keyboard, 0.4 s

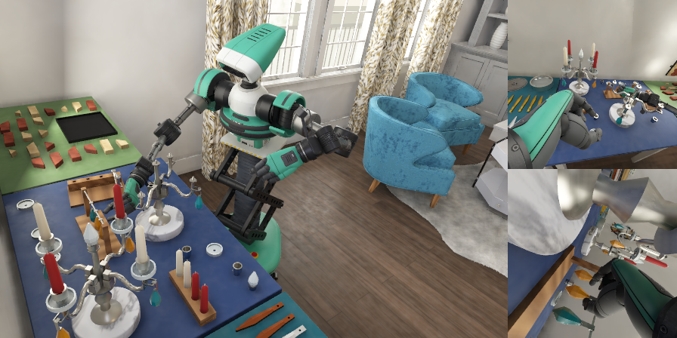R -412 792 923, -75 35 -56, 60 0 -80, 15, tips 14 26 124, 15 68 126, 6 44 74, -10 41 66, -21 39 59. L 64 549 889, -50 72 49, 70 0 71, 14, tips 15 -26 124, 16 -68 126, 6 -43 74, -10 -40 66, -21 -39 59. Base. Camera 891, 5 52 85, 100 -9 0

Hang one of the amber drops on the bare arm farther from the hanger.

R> a19 f9 s15 x1
